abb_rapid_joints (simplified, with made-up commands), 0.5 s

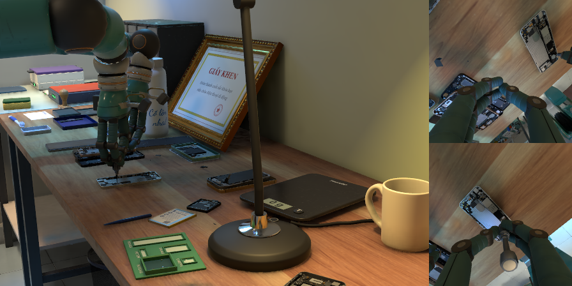R joints 113 51 -86 97 93 -78 -156, 516 -88 59, 0 0 -100, -70 -71 0, 3, tips 0 -9 145, 12 9 146, -12 13 145. L joints 108 31 -73 51 -78 94 -95, 580 46 55, -29 -12 -95, -70 -65 29, 0, tips 0 6 145, 12 -4 146, -12 -3 146. Torso joints 382. Base. Camera 172 -1256 391, 43 87 -25, 90 -45 -2
T_ROB_R: MoveAbsJ [112.8,51.4,-86.3,97.0,93.4,-77.9,-155.5], v10, fine, tool0;
T_ROB_R: g_MoveTo 3.0;
T_ROB_R: Set_thumb [0.0,-9.1,145.0];
T_ROB_R: Set_index [11.5,8.8,145.7];
T_ROB_R: Set_middle [-11.5,13.2,145.4];
T_ROB_L: MoveAbsJ [107.7,31.1,-73.2,50.7,-77.8,93.8,-95.2], v10, fine, tool0;
T_ROB_L: g_MoveTo 0.0;
T_ROB_L: Set_thumb [0.0,5.7,145.1];
T_ROB_L: Set_index [11.5,-3.9,146.2];
T_ROB_L: Set_middle [-11.5,-3.2,146.3];
Set_torso [382.0];
Set_base [0.0,0.0,0.0];

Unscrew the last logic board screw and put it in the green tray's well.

T_ROB_R: MoveAbsJ [113.0,51.5,-86.1,97.1,93.5,-78.2,-155.4], v10, fine, tool0;
T_ROB_R: g_MoveTo 0.0;
T_ROB_R: Set_thumb [0.0,8.9,136.0];
T_ROB_R: Set_index [11.5,0.8,142.8];
T_ROB_R: Set_middle [-11.5,-7.8,136.4];
T_ROB_L: MoveAbsJ [107.7,31.2,-73.2,50.8,-77.8,93.8,-95.2], v10, fine, tool0;
T_ROB_L: Set_thumb [0.0,3.9,144.4];
T_ROB_L: Set_index [11.5,-2.4,145.4];
T_ROB_L: Set_middle [-11.5,-1.6,145.9];
Set_base [0.2,0.0,0.0];
